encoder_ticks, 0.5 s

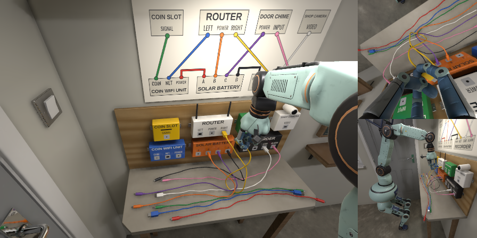R joints 14 12 87 4 68 -48, 480 -115 1001, 4 0 -100, 84 54 4, 11, tips 0 28 101, 6 3 144, -6 3 144. Torso joints 159. Base. Head -8 34. Camera 68 198 1428, 82 -11 -56, -13 -99 0
2211,2188,3037,2088,2816,1499,11,0,28,101,6,3,144,-6,3,144,159,0,0,2048,1962,2436

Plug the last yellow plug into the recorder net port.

2300,2282,3051,2089,2710,1646,19,0,28,100,-12,1,133,13,2,133,159,0,0,2048,1963,2437
